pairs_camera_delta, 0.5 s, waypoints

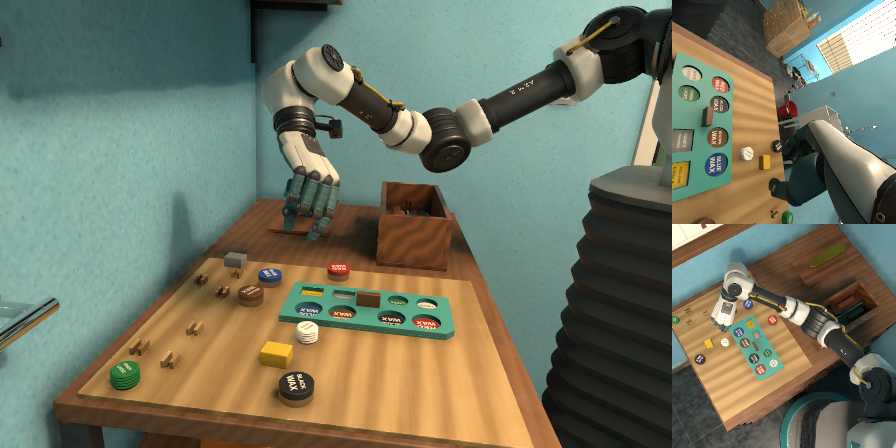R -51 6 676, -30 95 7, 67 26 -70, 25, tips 15 19 124, 15 75 125, 6 43 74, -10 40 66, -21 39 59. Base. Camera 395, 5 -95 -32

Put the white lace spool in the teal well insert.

position x=+10 y=+107 z=-14 rotation rx=+10.0 ry=+24.6 rz=-9.7 grip=+7 thumb thumb_x=+0 thumb_y=-5 thumb_z=+0 index index_x=+0 index_y=+4 index_z=+0 middle middle_x=+0 middle_y=+0 middle_z=+0 ring ring_x=+0 ring_y=+0 ring_z=+0 little little_x=+0 little_y=+0 little_z=+0 | base forward=+0 left=+0 turn_left=+0.0
